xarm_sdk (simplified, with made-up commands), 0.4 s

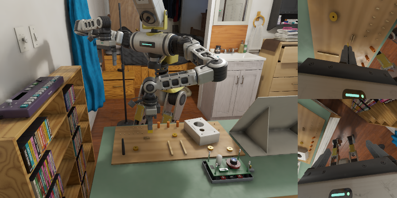R 320 -119 327, 0 0 -100, 0 -100 0, 110. L 407 259 86, 0 0 -100, -71 -70 0, 1. Base. Camera 1013 748 569, -71 -58 -40, -63 78 0
right.set_servo_cartesian([320.4, -118.5, 326.7, -179.9, 0.0, 0.0])
right.set_gripper_position(850)
left.set_servo_cartesian([407.2, 259.3, 85.6, -180.0, -0.1, -45.4])
left.set_gripper_position(6)
base.move(0.0, 0.0, 0.0)

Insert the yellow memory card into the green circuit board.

right.set_servo_cartesian([320.3, -118.3, 326.8, -180.0, 0.0, 0.0])
left.set_servo_cartesian([408.7, 369.0, 106.7, -180.0, -0.1, -45.4])
left.set_gripper_position(3)
base.move(0.0, 0.1, 0.0)
